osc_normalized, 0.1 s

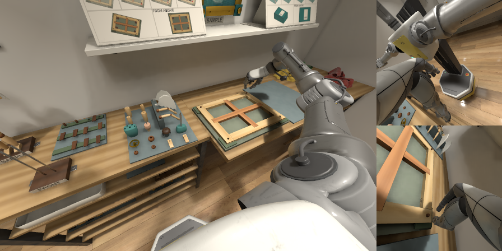R 629 -726 80, 32 -18 -93, 50 86 0, 6, tips 16 35 134, 17 67 136, 7 47 80, -11 43 71. L 306 360 219, 0 0 -100, 71 71 0, 104, tips 9 10 133, 25 -112 135, 6 -113 135, -11 -113 131. Base. Head -26 46. Camera 126 -37 501, 62 -31 -72, -44 -90 0

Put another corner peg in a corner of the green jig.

[-0.010, -0.001, 0.126, 0.001, 0.000, 0.025, 0.88, 0.000, 0.000, 0.000, 0.000, 0.000, 0.000, 0.000, 0.000, 0.000, 0.000, 0.000, 0.000, 0.000, 0.000, 0.000, 0.000, 0.000, 0.000, -1.00, 0.000, 0.000, 0.000, 0.000, 0.000, 0.000, 0.000, 0.000, 0.000, 0.000, 0.000, 0.000, 0.000, 0.000, 0.000, 0.000, 0.000]
